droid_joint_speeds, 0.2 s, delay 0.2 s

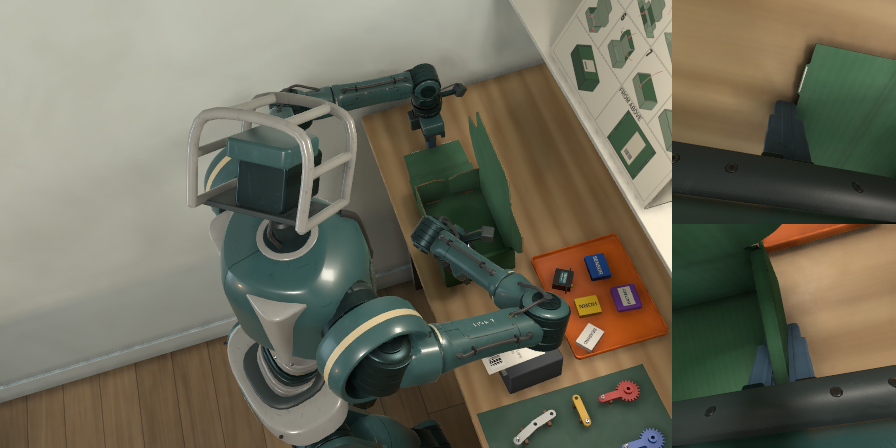R joints 68 11 -102 106 37 -97 118, 405 -13 24, 50 -18 -85, -31 -95 2, 9. L joints 51 47 -55 76 64 -87 3, 515 356 12, 0 1 -100, -31 -95 -1, 0. Torso joints 399. Base. Camera -161 -821 1591, 19 57 -80, 85 -50 -16

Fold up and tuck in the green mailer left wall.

[0.00, 0.00, 0.00, 0.00, 0.00, 0.00, 0.00, 1.00, 0.05, 0.04, 0.03, 0.10, 0.04, -0.11, 0.04, 1.00, 0.000, 0.000, 0.000, 0.00]
